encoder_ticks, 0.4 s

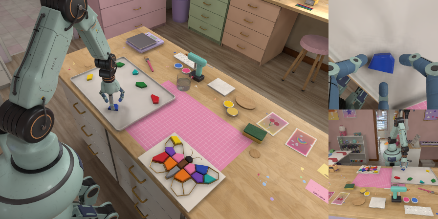R joints -25 31 120 -10 22 99, 357 179 43, 0 -1 -100, 44 -90 1, 61, tips 0 -39 147, 33 19 147, -33 20 146. Torso joints 270. Base. Camera -37 -645 891, 47 52 -71, 75 -66 2
1762,2404,3415,1929,2294,3171,61,0,-39,147,33,19,147,-33,20,146,270,0,0,2048

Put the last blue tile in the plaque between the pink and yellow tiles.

1764,2406,3416,1940,2287,3158,55,0,-34,147,29,16,147,-29,17,146,270,0,0,2048
